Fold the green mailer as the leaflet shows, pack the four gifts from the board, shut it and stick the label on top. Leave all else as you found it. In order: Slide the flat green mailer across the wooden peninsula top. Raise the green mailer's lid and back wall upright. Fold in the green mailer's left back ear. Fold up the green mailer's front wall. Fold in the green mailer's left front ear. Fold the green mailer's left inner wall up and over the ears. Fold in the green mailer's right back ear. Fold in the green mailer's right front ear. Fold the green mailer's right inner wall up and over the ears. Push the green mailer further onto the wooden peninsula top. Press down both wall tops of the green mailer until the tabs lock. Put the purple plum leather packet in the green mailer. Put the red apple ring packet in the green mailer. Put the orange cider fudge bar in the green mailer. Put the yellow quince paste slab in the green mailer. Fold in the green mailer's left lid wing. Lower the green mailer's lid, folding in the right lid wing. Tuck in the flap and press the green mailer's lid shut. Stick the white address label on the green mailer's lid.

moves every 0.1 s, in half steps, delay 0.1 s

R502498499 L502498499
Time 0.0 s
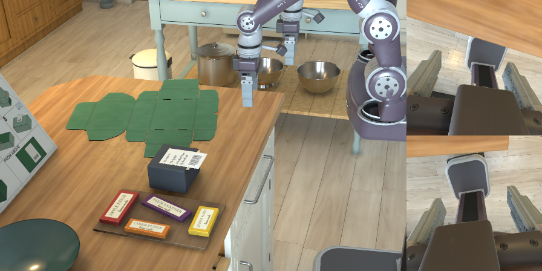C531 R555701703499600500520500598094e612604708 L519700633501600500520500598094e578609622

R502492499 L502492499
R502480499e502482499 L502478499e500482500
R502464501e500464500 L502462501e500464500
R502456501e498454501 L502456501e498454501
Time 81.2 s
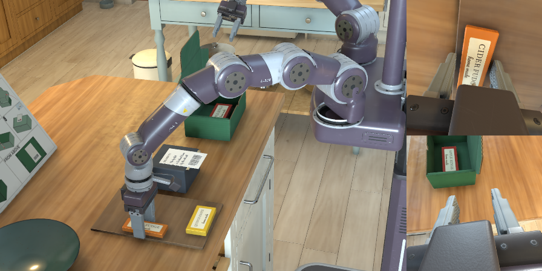C531 R502697745463556426407479530050e561633740 L447743545499600500532500595053e502649567

L501498502500500500497
hold
L502498501500500500497
L504498499
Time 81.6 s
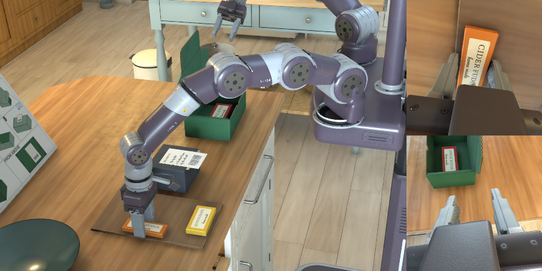C531 R501697745464556426407479530050e561633740 L447743546500600500532500595047e502649567

L504498499500500500497
hold
L502498499500500500497
hold
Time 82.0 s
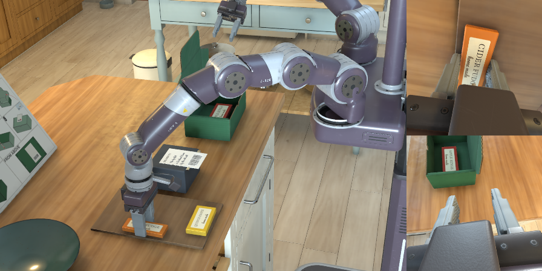C531 R502697745463556426407479530050e561633740 L447743545500600500532500595041e502649567

L502490499501500502497
L502446501498500507500
L504398505495502512500
L512384528495512512500
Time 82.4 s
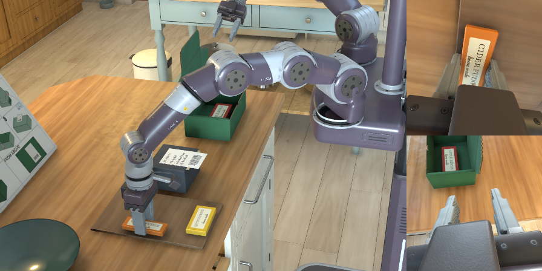C531 R501697745464556426407479530050e561633740 L447740545498600500532501595039e503645567

L525400555496524507500
L536438587499538498500
L543472610502548491500
L548490621501554489500
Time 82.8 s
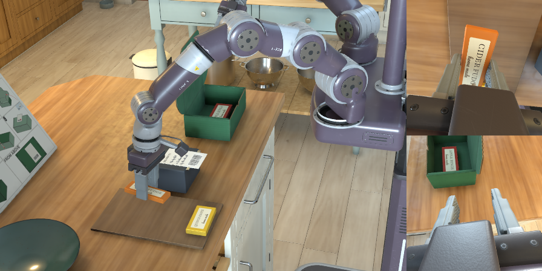C531 R502697745463556426407479530050e561633740 L451720555492600498546506589039e511626574

L552492624501556489500
L553494622502554491500
L551496623502554493500
L551498623501554496500
